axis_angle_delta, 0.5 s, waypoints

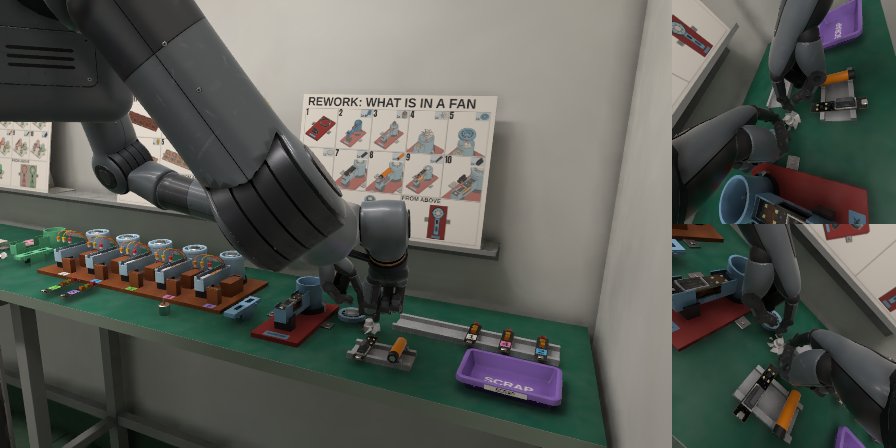R 511 -60 45, -9 -11 -99, 66 74 -14, 0, tips 35 77 94, 30 110 121, 6 40 65, -13 38 60. L 474 53 46, -13 3 -99, -97 20 14, 0, tips 35 -77 94, 30 -111 120, 6 -40 65, -13 -38 59. Base. Camera 68 -716 418, 46 86 -23, 88 -47 2

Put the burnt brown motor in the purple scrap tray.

right position: -6.4 11.9 6.9; thumb: 0.0 -0.1 0.0; index: 0.0 0.0 0.0; middle: 0.0 -0.1 0.1; ring: 0.0 0.0 0.0
left position: -6.1 11.0 6.9; thumb: 0.0 0.0 0.0; index: 0.0 0.0 0.0; middle: 0.0 0.0 0.0; ring: 0.0 0.0 0.0
base: 0.0 0.0 0.0
